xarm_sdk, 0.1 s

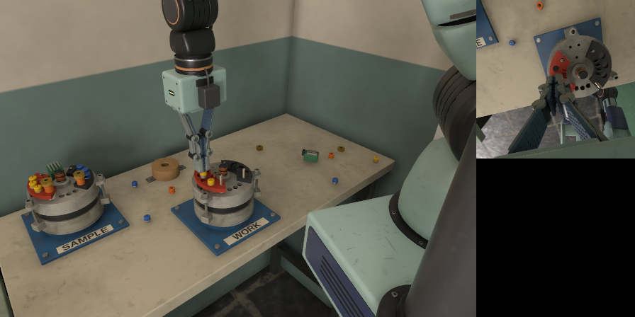R 370 251 158, 0 0 -100, 38 -92 0, 1. Base. Camera -203 349 513, 82 -25 -52, -29 -96 0
arm.set_servo_cartesian([370.2, 250.6, 158.1, 179.8, 0.2, 22.3])
arm.set_gripper_position(4)
base.move(0.0, 0.0, 0.0)

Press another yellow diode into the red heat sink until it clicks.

arm.set_servo_cartesian([370.6, 250.2, 159.0, 179.9, 0.0, 22.4])
arm.set_gripper_position(0)
base.move(-0.2, 0.0, 0.0)
